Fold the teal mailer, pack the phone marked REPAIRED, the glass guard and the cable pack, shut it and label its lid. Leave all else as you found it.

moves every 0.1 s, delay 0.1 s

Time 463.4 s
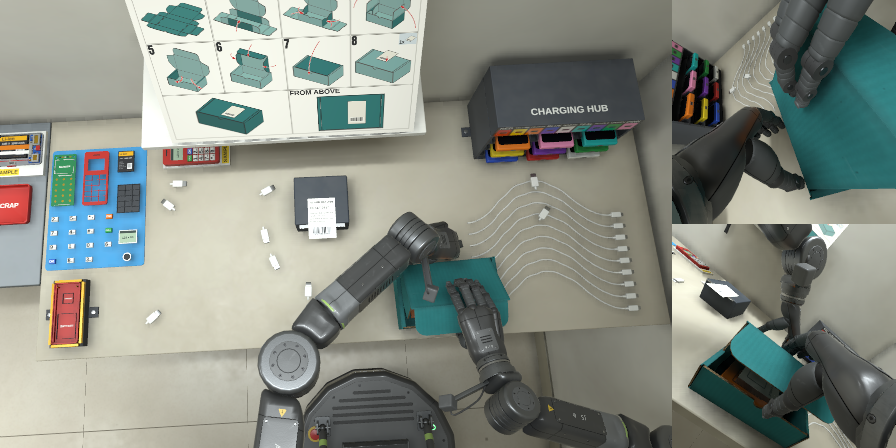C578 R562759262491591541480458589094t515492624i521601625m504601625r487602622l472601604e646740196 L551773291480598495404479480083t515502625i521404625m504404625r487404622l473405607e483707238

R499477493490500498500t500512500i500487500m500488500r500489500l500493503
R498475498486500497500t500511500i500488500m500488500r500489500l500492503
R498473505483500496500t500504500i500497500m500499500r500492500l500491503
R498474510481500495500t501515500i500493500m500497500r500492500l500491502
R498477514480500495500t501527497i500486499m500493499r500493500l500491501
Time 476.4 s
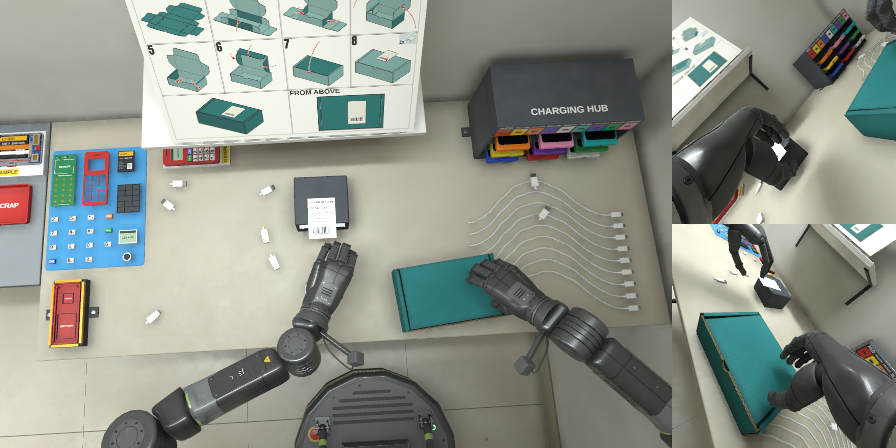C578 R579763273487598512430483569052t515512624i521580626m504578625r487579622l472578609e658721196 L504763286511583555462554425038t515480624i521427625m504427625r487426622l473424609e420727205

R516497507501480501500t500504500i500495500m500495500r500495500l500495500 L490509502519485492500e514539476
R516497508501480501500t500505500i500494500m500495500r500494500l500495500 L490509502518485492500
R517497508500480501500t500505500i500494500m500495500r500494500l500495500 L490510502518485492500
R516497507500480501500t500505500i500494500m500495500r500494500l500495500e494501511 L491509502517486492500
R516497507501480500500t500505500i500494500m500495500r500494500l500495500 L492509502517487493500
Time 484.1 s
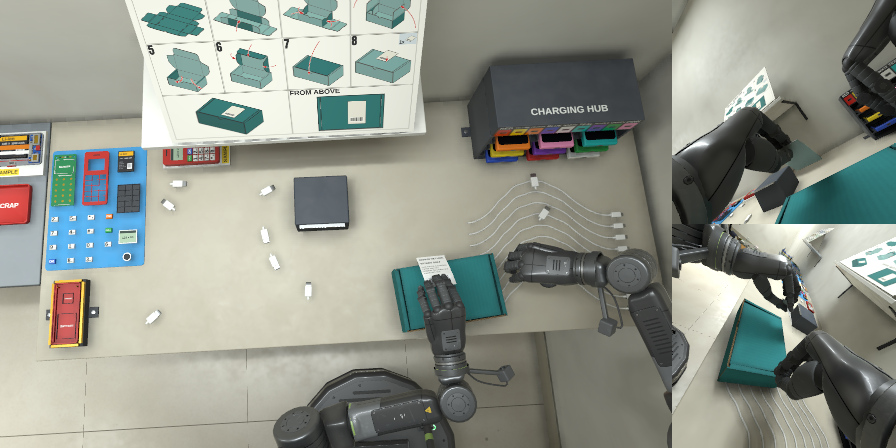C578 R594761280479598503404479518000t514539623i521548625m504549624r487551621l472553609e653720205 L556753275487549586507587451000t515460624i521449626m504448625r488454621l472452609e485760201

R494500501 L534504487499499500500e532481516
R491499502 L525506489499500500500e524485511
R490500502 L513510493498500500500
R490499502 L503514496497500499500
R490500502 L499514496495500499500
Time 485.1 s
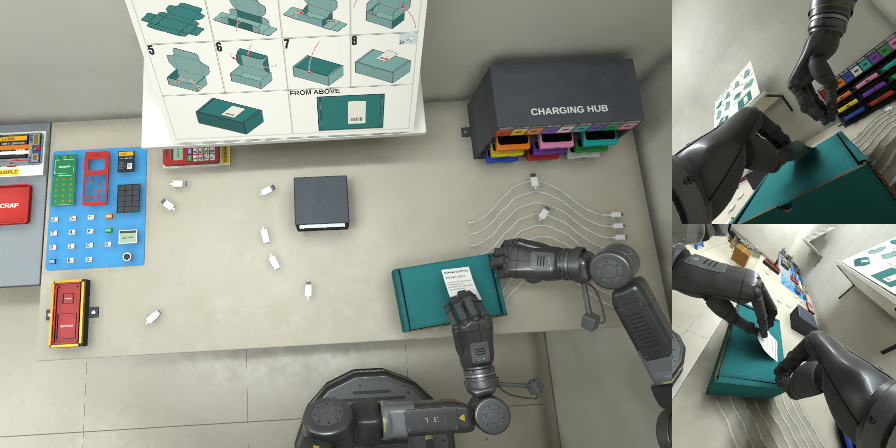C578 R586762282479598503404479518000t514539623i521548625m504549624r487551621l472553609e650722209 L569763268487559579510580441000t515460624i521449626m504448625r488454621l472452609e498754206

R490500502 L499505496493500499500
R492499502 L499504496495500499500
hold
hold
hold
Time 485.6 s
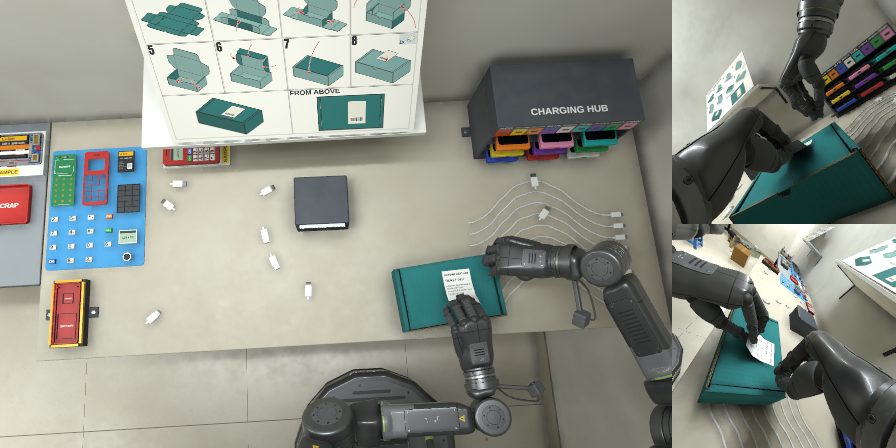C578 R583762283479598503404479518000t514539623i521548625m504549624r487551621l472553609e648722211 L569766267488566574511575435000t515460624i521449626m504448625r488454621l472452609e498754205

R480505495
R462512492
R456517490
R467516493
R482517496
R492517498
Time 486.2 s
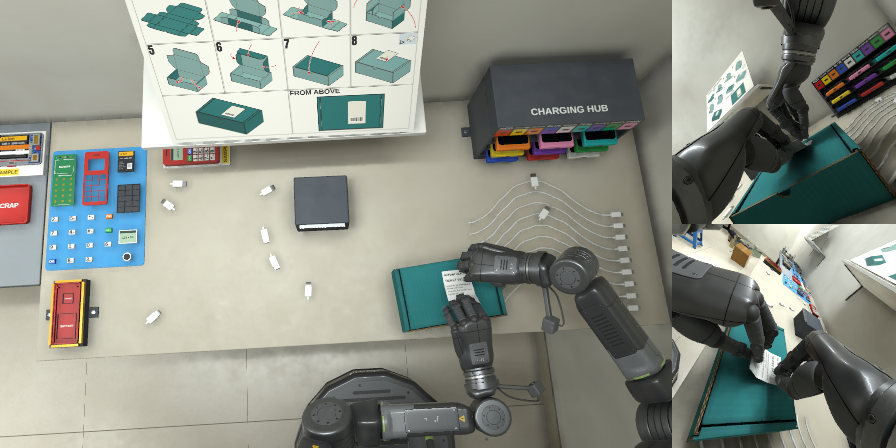C578 R570768280480598503404479518000t514539623i521548625m504549624r487551621l472553609e644727212 L569766267488566574511575435000t515460624i521449626m504448625r488454621l472452609e498754205

R499512499501501500500e500502498
Rt501508498i500499499m500498500
Rt502517493i499492496m500495498
Rt504527487i498485492m501492496
Rt504525488i498484493r500496500l500497500
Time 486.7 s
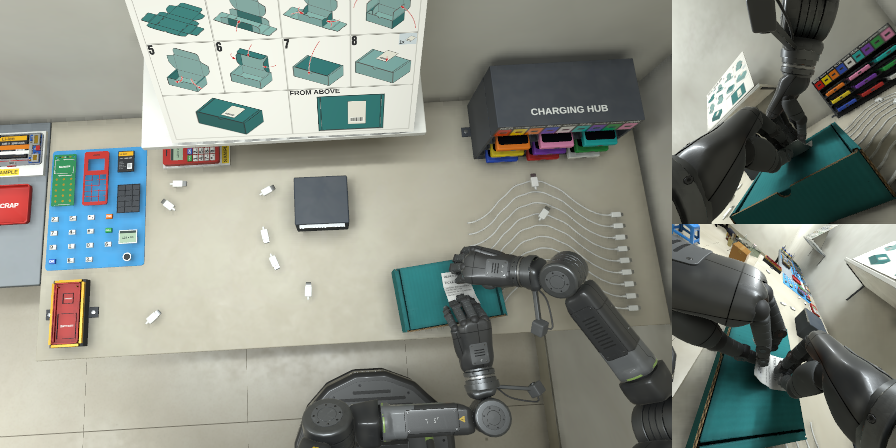C578 R568770280479598504404479518000t514543622i522549625m504549624r487551621l472553609e643727212 L569766267488566574511575435000t515460624i521449626m504448625r488454621l472452609e498754205

Rt503520491i499488494m501494497l500496500 Lt501489496i499509497m501505498
Rt503514494i500489495m500495498
Rt502509497i500491496m499497499 Lt500494498i499505498m500502499
Rt502507498i496497499m499498500r500503500l500503500 Lt500499500i500500499m499500500
Rt502508498i498495498 Lt500501500i500496501m499498500r500499500l500499500
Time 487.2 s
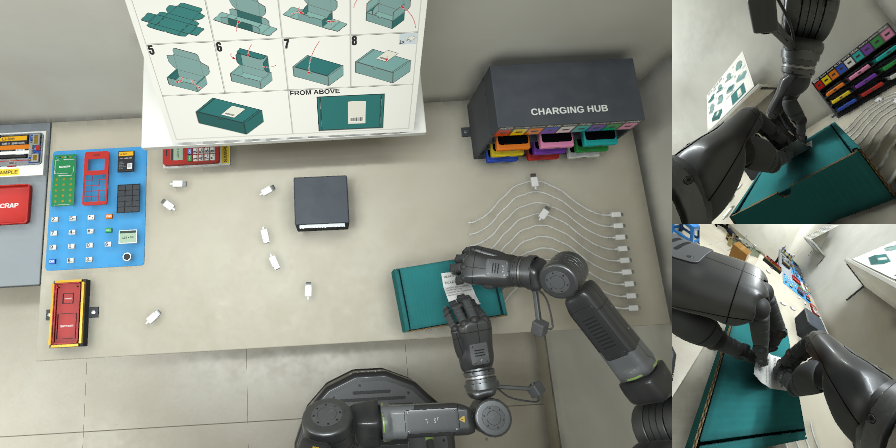C578 R568771280479598505404478518000t514546622i523549625m504549624r487547621l472549609e643727212 L569766267488566574511575435000t514460624i521450626m504448625r488454621l472452609e498754205

Rt503510497i498493497 Lt500501500i501494501m500497500r500498500l500498500
Rt503511496i498491496m501497499 Lt500501499i500497500m500497500r500497500l500497500
Rt503511496i498490496 Lt500502500i500494501m500497500r500496500l500496500
Rt503512495 Lt501509499i500488500m500492500r500486501l499486501
Rt503513494i498489495m500496498 Lt501514499i500481500m500488500r500482501l500483501
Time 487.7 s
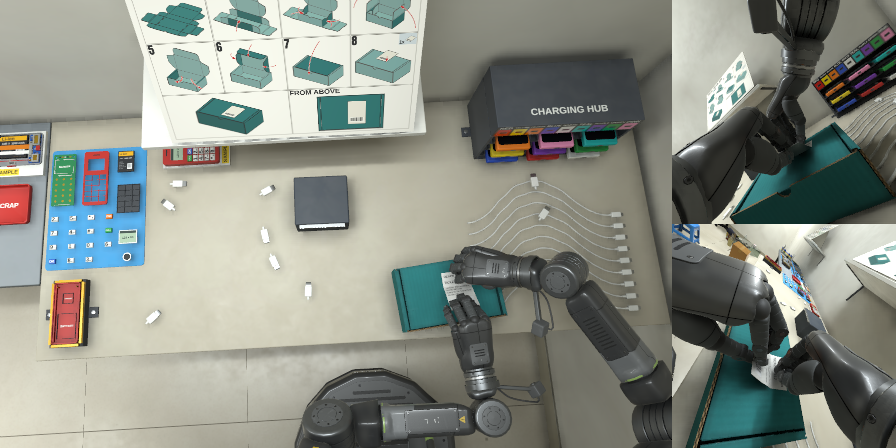C578 R568771280479598505404478518000t514546622i522551626m504550624r487550621l472553610e643727212 L569766267488566574511575435001t514463624i521450625m504445625r488451620l472449609e498754205

Rt503514494i498488495m500495498 Lt501515499i500486499l500487500
Rt503515493 Lt501512499r500491500l501494499
Rt504516493i499487494 Lt501507500l501496499
Rt504517492i499486494
Rt504518492m501494498
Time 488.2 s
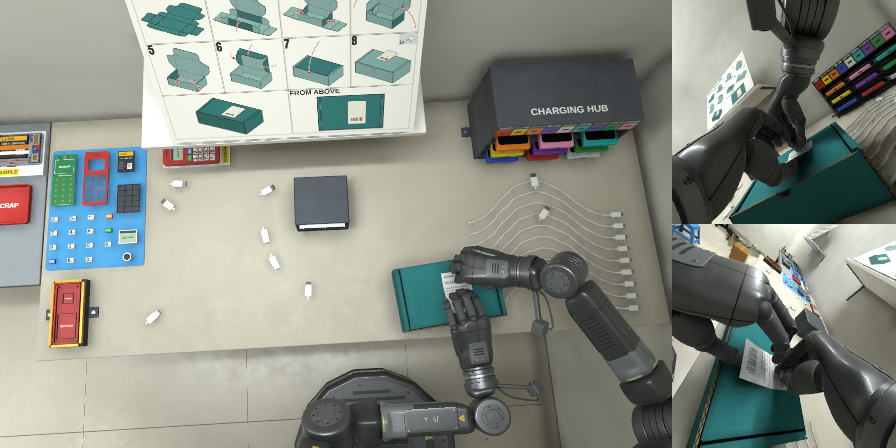C578 R568771280479598504404478518000t513547622i521551625m504549624r487550621l472553610e643727212 L568766267487565575511576435032t515480623i521432626m503433625r488432621l472431609e498754206

Rt505519491i498486494 Lt500500501
Lt500498501
Rt505520490i497485493 Lt500495501
Rt505521489m501493497 L500499497499500500500t500494500
Rt505522488i497484492 L501498491498500500500t500495500e502500501
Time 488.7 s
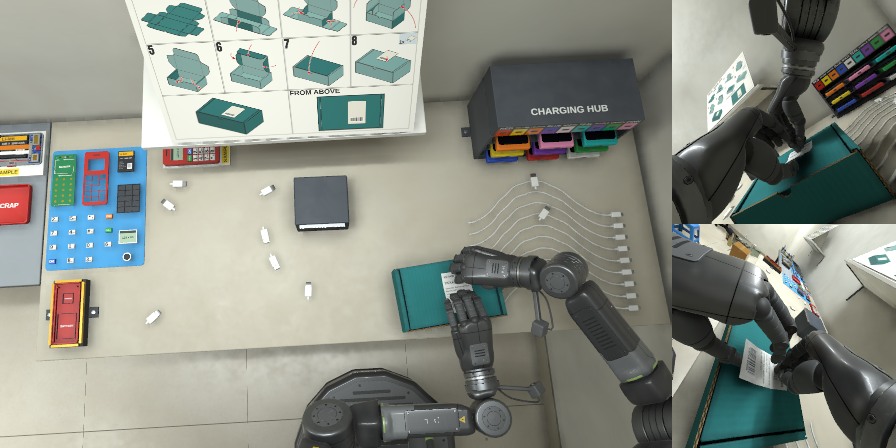C578 R568771280479598505404478518000t514548622i524549625m504549624r487550621l472553610e643728212 L569765266488566575511576435030t515478625i521432626m503433625r488432621l473430609e498754205

Rt504522488i495486493 L502495482496500499500e502497504
Rm500493497 L503492475492500498500e504495506
Ri498485493 L493487476488502498500e494495508
L475484483485504499500e475500510
R500503499 L458482491485506500500e458502511
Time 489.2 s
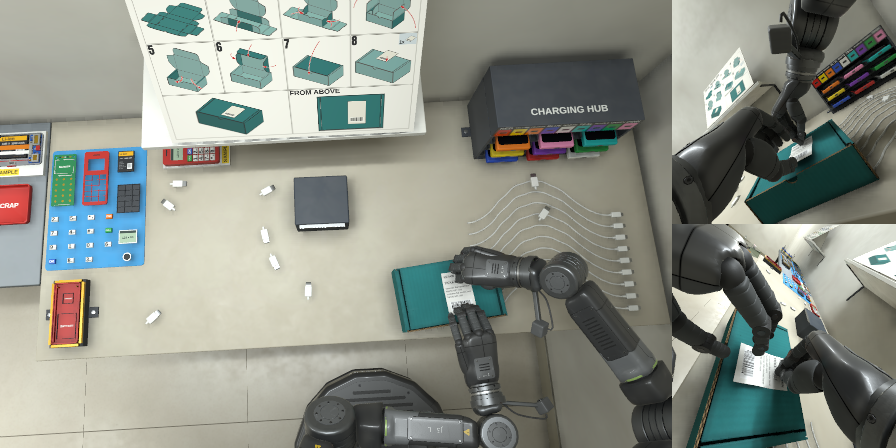C578 R568771280479598505404478518000t512550621i519549625m503550624r487550621l472553610e643728212 L570763258490572568511569428027t516474625i521432626m504433625r488432621l473430609e498753207

R501495496 L451482495485507500500e453502509
R502491490t504514492i500490495m501495498 L452481495485508500500e454500506
R503491482t503505496i501494498m501497499 L452481493485508500500e455499504
R503499480t501497500i501500500m500500501 L453480492486508500500e457497502
R502511485t500493501i500502501 L452481492486507500500e459496501
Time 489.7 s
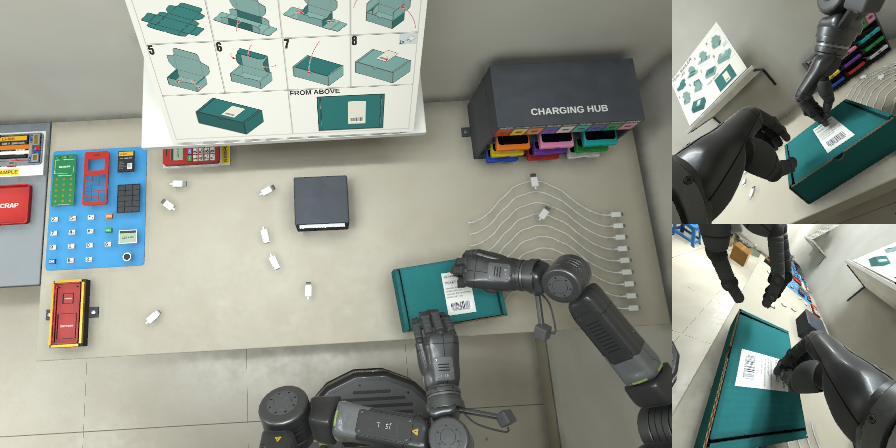C578 R569769276480598504404479518000t513550620i523548625m503549624r487550621l472553610e647726209 L547754253498588547501547411027t516474625i521432626m504433625r488432621l473430609e472753211

R500514493i500502501m500501502 L452481493486507499500e461494499
Rt499495501 L452482494485507499500e461493498
R500502498i501501500m499503502 L462485495488506500500
R501494496t499496500 L479491498
R502490490 L494497499
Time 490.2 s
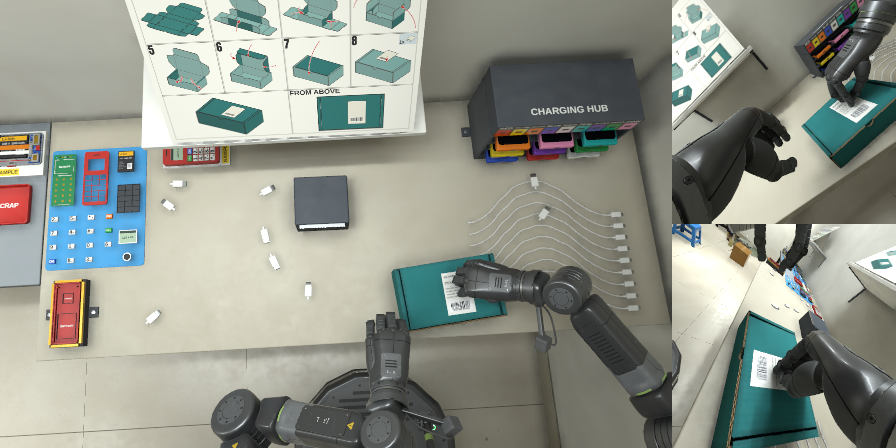C578 R569771273479598505404479518000t513546620i523549625m503548624r487550621l472553610e648726207 L526747249503596526491527404027t516474625i521432626m504433625r488432621l473430609e457750210

R503490481t499496501i501503501
R503500477 L500499499500500500500
R501512483t500497501
R499515493
R498510498
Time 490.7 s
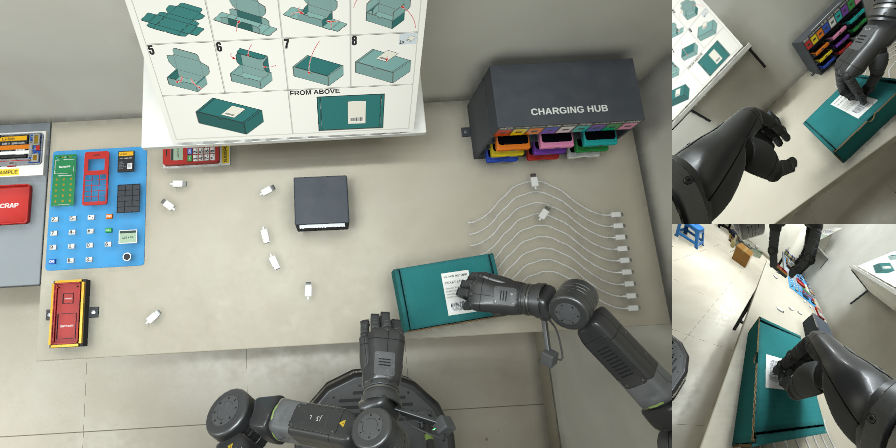C578 R571770266480598504404479518000t512543621i524549625m502551626r487550621l472553610e652725203 L526746249502597526490526404027t516474625i521432626m503433625r488432621l473430609e457750210

R500503498t500499500i500501500
R501494496t501505499i499498499m500500501
R500489496t503517494i498492497m501496499
Rt505527488i497487494m502492496
Rt505526488
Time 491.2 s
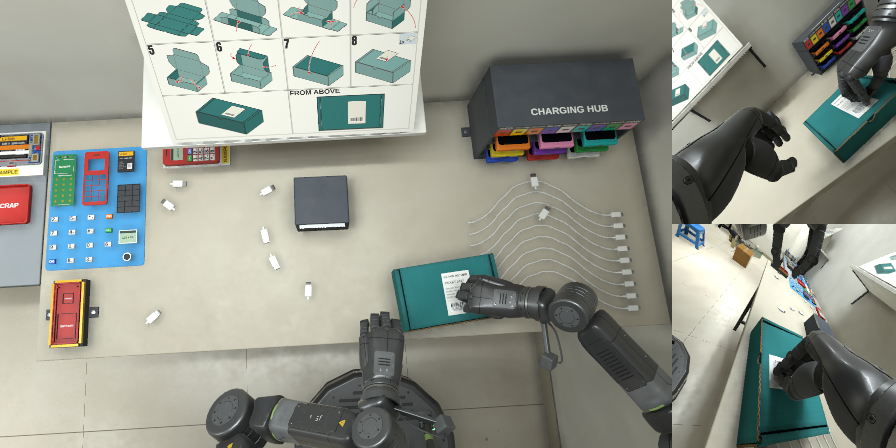C578 R571770265479598504404479518000t512544621i523547624m502550625r487550621l472553610e653725202 L526747249502597526490526404027t516474625i521432626m504433625r488432621l473430609e457750210

R499498499i498488494
Ri502488494m502490495
Rt509522489 L499500499
Rt507519491i501490495m503490496
Rt505511495i502495498m503493497 L499500499
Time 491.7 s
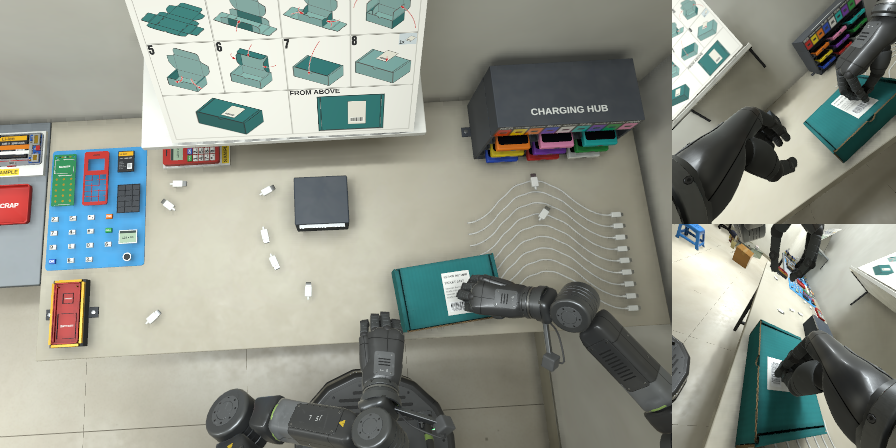C578 R571768265479598504404479518000t510549620i520546624m501552626r487550621l472553610e653724202 L526747249502597526490526404027t516474625i521432626m504433625r488432621l473430609e457750210

Rt504502499i502499500m502495498 L499501500
Rt502494501i502504501m501497498
Ri501503501m500497499
L499499499
Rm500498499
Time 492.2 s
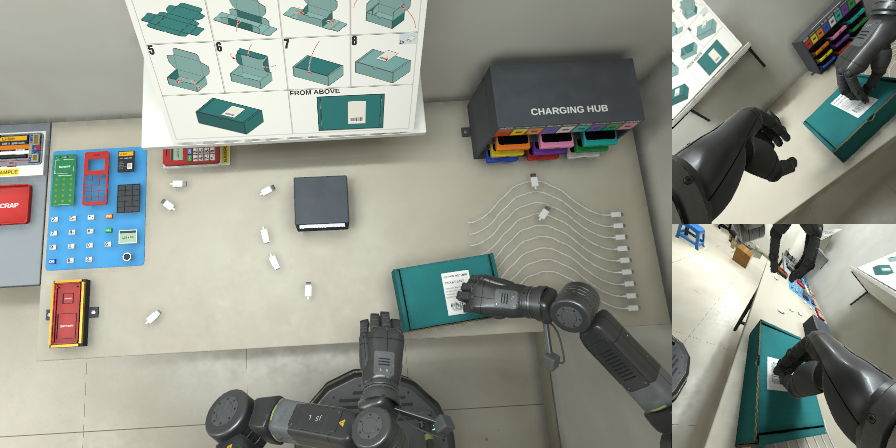C578 R571768265479598504404479518000t512546620i523549625m503552626r487550621l472553610e653724202 L526747249502597526490526404027t516474625i521432626m503433625r488432621l473430609e456751210

R500497500t501497501r500501500l500501500 L498499499t499502500i500497500m500497501r500497500l500497500
R507485501500504499500t500491502i501506502m500506500r500508501l499507501 L493497499t499508500i500492500m500491501r500492500l500492500
R516471503500508499500t500478503i501520503m500515501r500521501l498518501 L487495500t500513500i500487500m501486500r500488500l500488500
R531463505500512499500t500470502i501525502m500526501r500525501l500527500 L483494500t500516500i500485500m501485500r500487501l500485500
R542464507499513499500t501476501i498524499m501521500r501517499 L483494499t500511500r500489500
R553468510499515499500i499516498m501512499r501509499e521470477 L483494499
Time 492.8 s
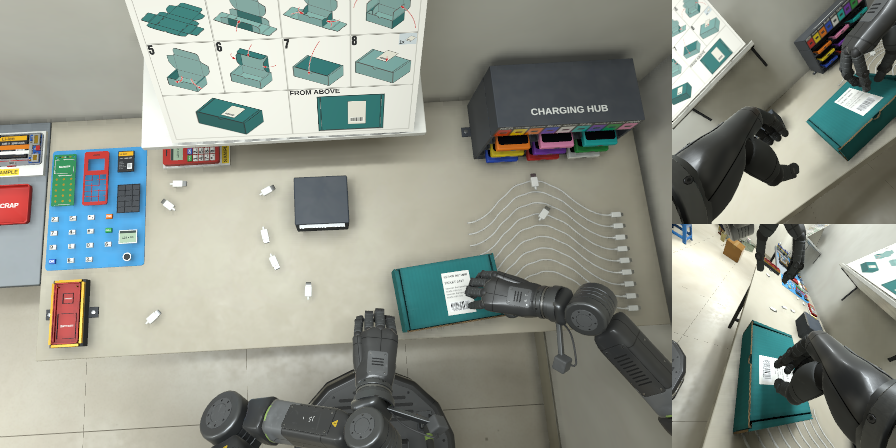C578 R577760266481598505406480526024t513526624i524565629m503565627r487568623l470569611e657719199 L522746249503597526490526404051t515486625i521420626m504420625r488421622l472418609e453750209

R556473511499515499500t501495500i498509498m501507499r500507499l501505499e519471476 L484493499m500498500
R557477511500515499500 L483494500
R555479511500514499500 L483494500
R550482509500513499500t501500500i499500499 L482495500
R543486508499511498500t501501501i499499499 L483495500
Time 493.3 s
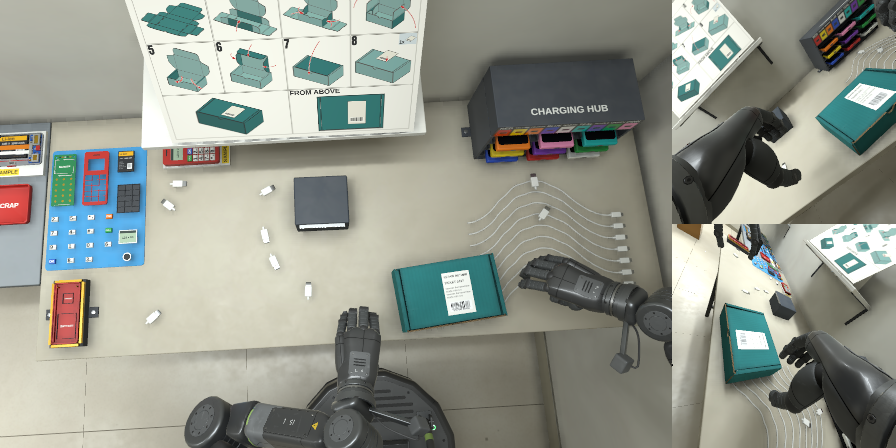C578 R603748272484598509415481549053t514512624i522581626m504580626r487581622l472582609e665707188 L515743249503597526490526404062t515492625i521415626m504415626r487414621l472412609e447749207

R528491505499507499500 L489496500
L495498500
hold
hold
hold
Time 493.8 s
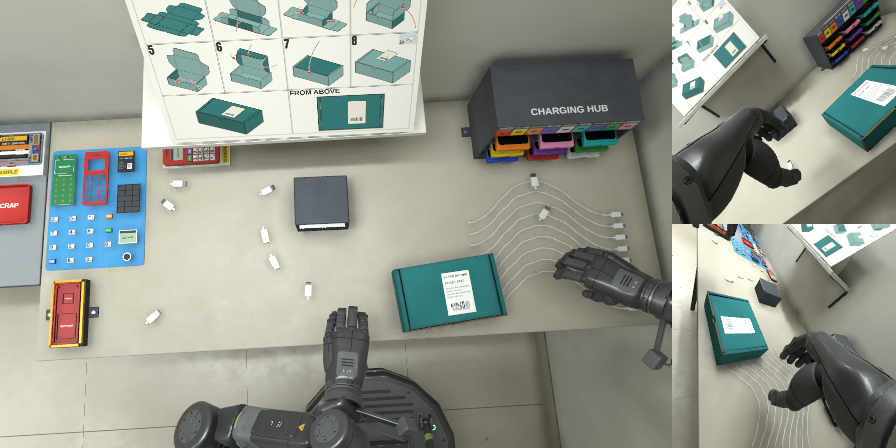C578 R616744274485598510420483558052t514513625i521580625m504581626r487581621l472583609e667703185 L511742249502597526490526404062t515492625i521415626m504415626r487414621l472412609e443748206

hold
L499499500
hold
hold
L499499500
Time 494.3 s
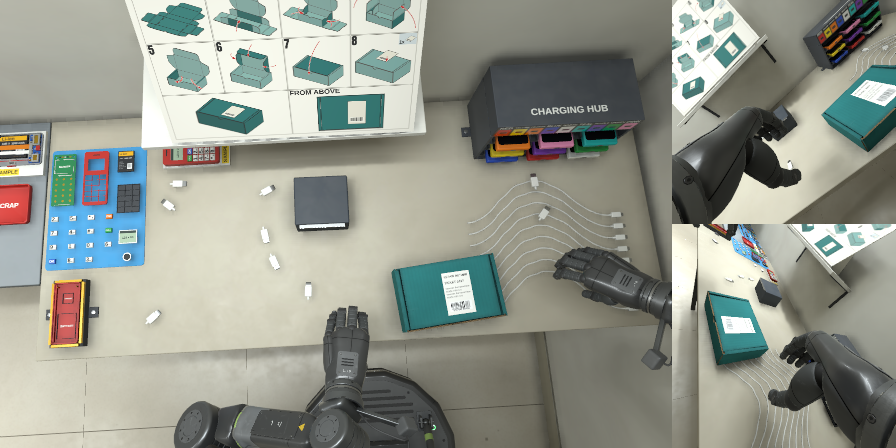C578 R615744274486598510420483558052t514513625i521580625m504581626r487581621l472583609e667703185 L511742249502597526490526404062t515492625i521415626m504415626r487414621l472412609e443748206

hold
hold
hold
hold
hold
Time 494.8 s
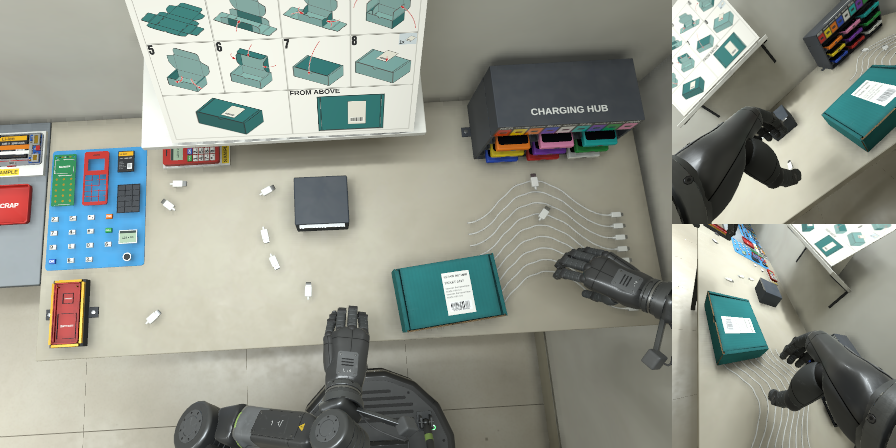C578 R615744274486598510420483558052t514513625i521580625m504581626r487581621l472583609e667703185 L511742249502597526490526404062t515492625i521415626m504415626r487414621l472412609e443748206

done
